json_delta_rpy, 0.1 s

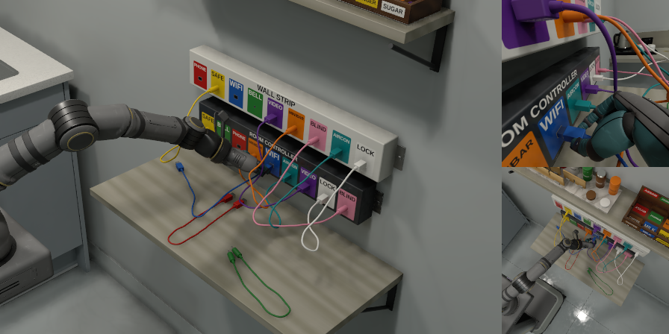R 696 -241 141, 76 0 -65, -2 -100 -3, 4, tips 11 28 104, 13 51 105, 5 38 53. Base. Camera -403 -1266 1139, 60 58 -55, 71 -70 3

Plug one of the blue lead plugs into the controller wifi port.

{"arm": {"position": {"x": 1.0, "y": -0.8, "z": -0.3}, "rotation": {"roll": -0.1, "pitch": -3.6, "yaw": 0.0}, "grip": 0.00, "thumb": {"thumb_x": -0.9, "thumb_y": -1.0, "thumb_z": 0.0}}}
